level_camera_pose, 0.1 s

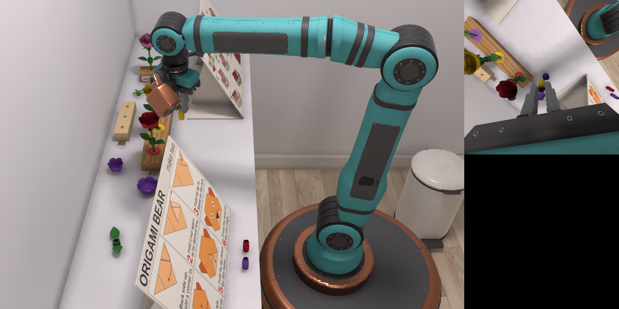R -137 815 1088, 4 100 5, 87 -1 -49, 15. Base. Camera 1048, 0 67 74, 100 0 0
R466704522504600505587499451015 B500500500

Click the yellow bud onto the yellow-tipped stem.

R451701536506599509587500450000
